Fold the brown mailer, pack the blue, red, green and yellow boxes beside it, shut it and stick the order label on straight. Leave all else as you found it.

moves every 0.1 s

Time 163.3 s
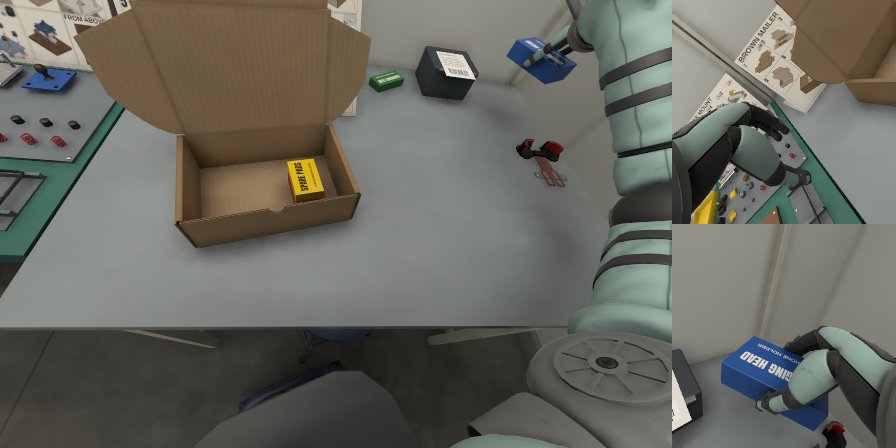C559 R614550390491585552588482544059t512505605i518578607m503576605e614553291 L411547298502599516493517402052t513493605i518428606m504428605e373527204 E478540

R501471495e491485503 L500473496e503483501
R500474496501500501500e488487505 L500474497e502485504
R499476499e488485504 L500476499e503483503
R499479500e489483502 L500480500e503482501
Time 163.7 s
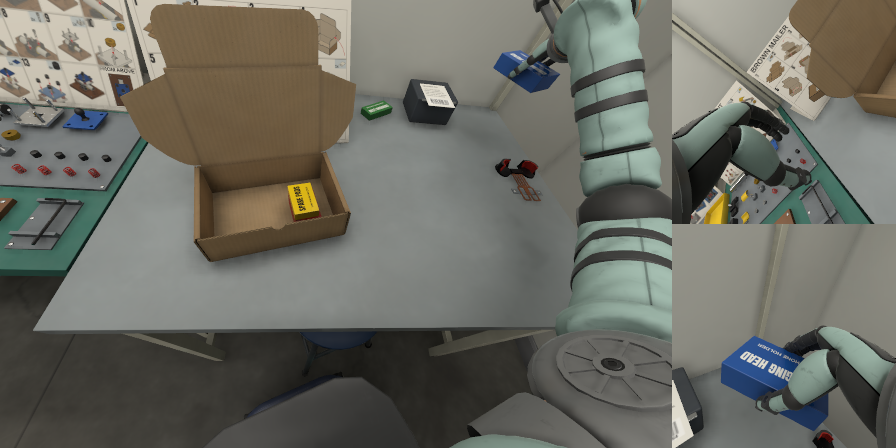C555 R610552398489584553588483545059t512505605i518578607m503576605e607558300 L408549304502599517494517402052t513493605i518428606m504428605e372531210 E478540

R499481499e489483502 L500481499e503483501
R499480499500500499500e488483502 L499480499e503483501
R499480499e487484502 L499481499e504483501
R499481499e485485503 L499482500e504484502
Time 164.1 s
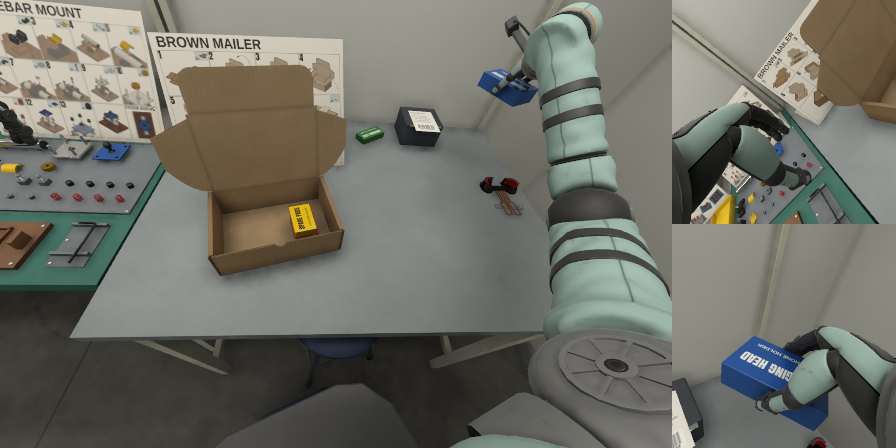C552 R606556405490584553587482546059t512505605i518578607m503576605e600563307 L405553310502599517494517402052t513493605i518428606m504428605e371536215 E478540

R499485500e484486502 L499486501e504485502
R498493500499501499500e484492502 L499493500e503490502
R499499499e487500504 L499499500499500500500
hold
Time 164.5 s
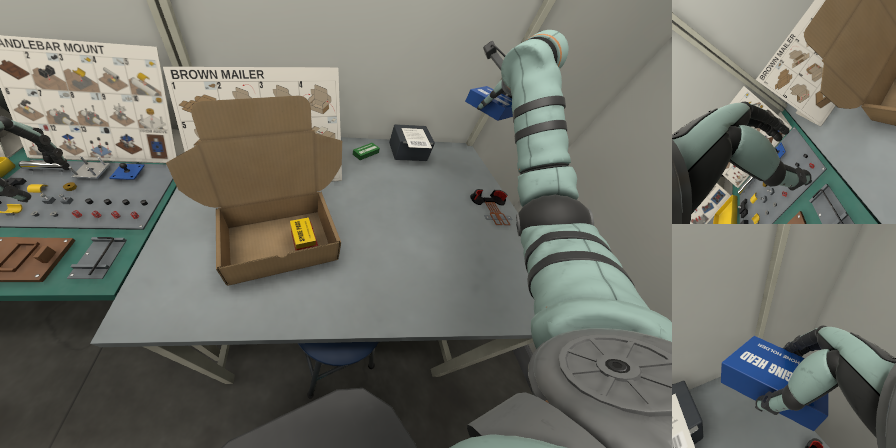C551 R604562410490585552587482545059t512505605i518578607m503576605e592568312 L403559315502599516494516401052t513493605i518428606m504428605e371538219 E478540

R499498500500500500500
R500496499 L500497498501500500500
hold
Rt503530495i499486501e503496499
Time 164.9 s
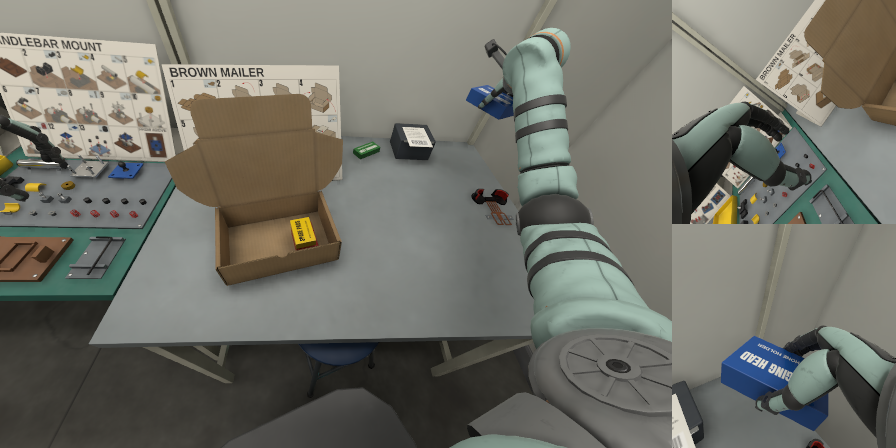C551 R604562410490585552587482545059t512505605i518578607m503576605e592568312 L403559314502599516494516401052t513493605i518428606m504428605e371538218 E478540

Re511489496
Re517483494
Re518480493
Re516478493
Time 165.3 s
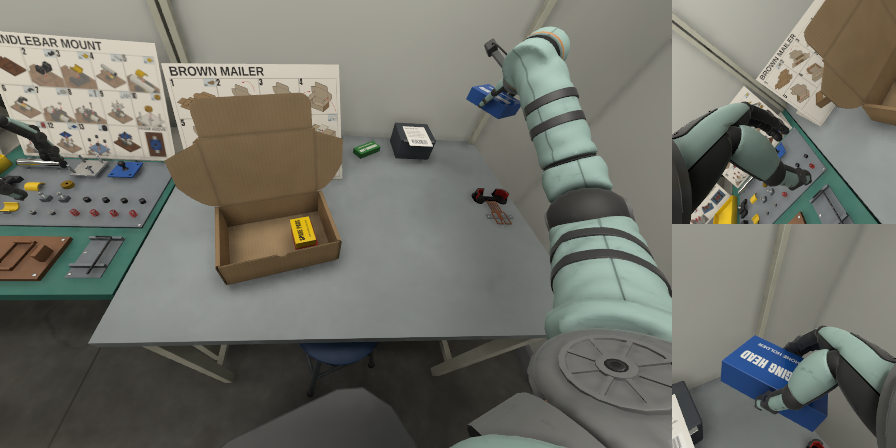C551 R604561410491585552587482545059t514506605i517578607m503576605e599561309 L403558314502599516494516401052t513493605i518428606m504428605e371538218 E478540

Re512478494
hold
hold
hold
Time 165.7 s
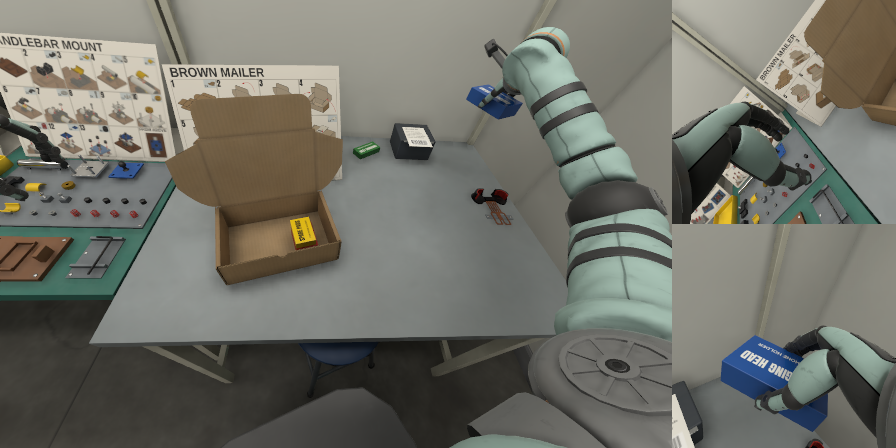C551 R604561410491585552587482545059t514506605i517578607m503576605e602556307 L403559314502599516494516402052t513493605i518428606m504428605e371538218 E478540

hold
hold
R489501489500494500500
R477505480500488500500
